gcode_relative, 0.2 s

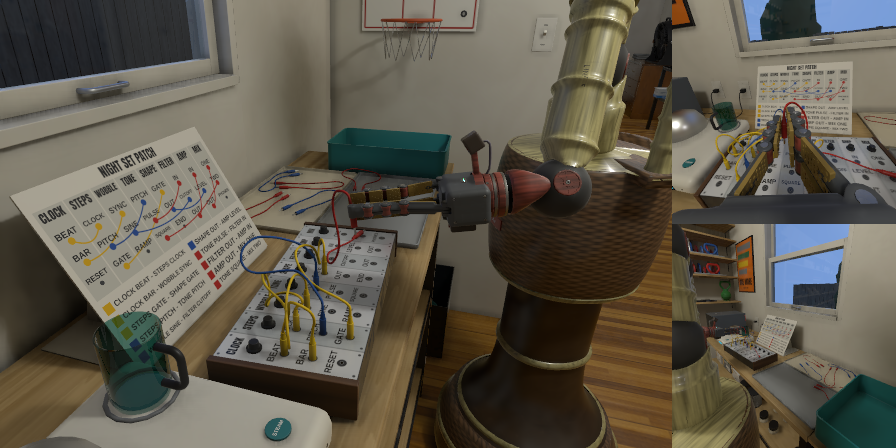R 602 397 1057, 97 -18 -14, -18 -98 -2, 8. Base. Camera 687 1012 1318, -7 -90 -42, -100 8 0

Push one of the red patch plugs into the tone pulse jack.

G91 G1 X11.9 Y-6.9 Z-49.0 A-2.0 B-3.3 C2.9 S0.0
